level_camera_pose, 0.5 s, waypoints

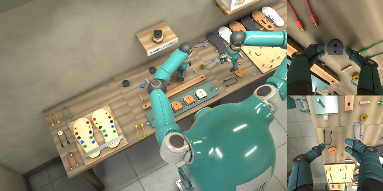R 390 1332 877, 1 100 1, -46 0 89, 50, tips 0 -34 145, 12 33 147, -12 33 146. L 150 1456 911, -1 100 -2, 27 2 96, 54, tips 0 36 146, 12 -35 147, -12 -36 147. Base. Camera 1475, -5 88 47, 100 6 0
R598833469501600501454500589050t500500500i500500500m500500500 L538864478499600498527502596054t500500500i500500500m500500500 B500500500

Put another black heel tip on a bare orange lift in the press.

R598833469501600501454500589051 L538865478499600498527502596028t500493500i500509500m500510500
